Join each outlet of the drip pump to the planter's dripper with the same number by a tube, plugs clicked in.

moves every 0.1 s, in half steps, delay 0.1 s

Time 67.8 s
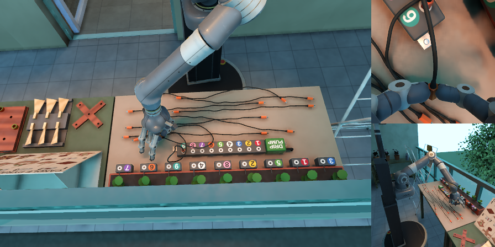C565 R456737342503596473439480424005t500484657i530595676m500513659r470594677e527611392

R511484503465506493500e477466514
R515482502465506491500e472472511
R515482502466508490500e470476510
R517482502466510488500e465484507
R517484502467510486500e461490502
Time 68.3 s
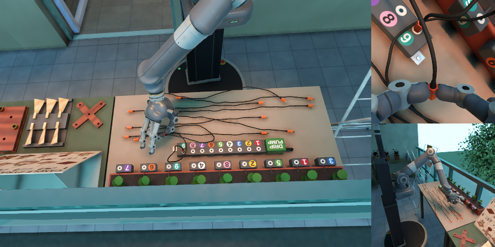C565 R460732342506582442432461438005t500484657i530595676m500513659r470594677e522602396

R519484501469510483500e457492501
R523484500469512483500e457494501
R523482500471514483500e459496500
R525482500474516480500e461498502
R527486501476518479500
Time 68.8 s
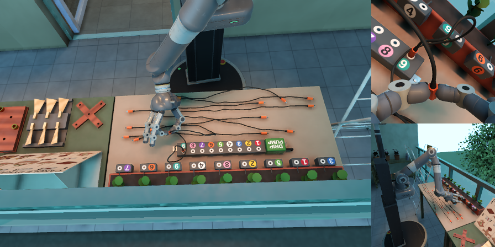C565 R466726342508560420420456459005t500484657i530595676m500513659r470594677e511600397

R529486501478520479500
R531486498480522478500
R532488498484524479500
R531488494487526481500
R530488490489528480500e515494502
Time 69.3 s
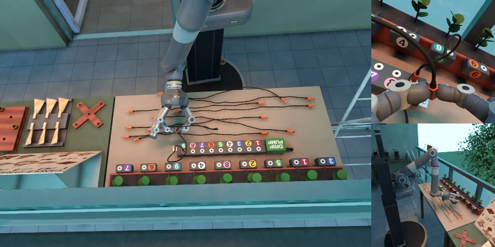C565 R474722341500542409406468485005t500484657i530595676m500513659r470594677e505599398

R532490488491530482500
R534490487492530484500
R536492489494532485500
R534496489496534485500
R532500488496534486500m500476486
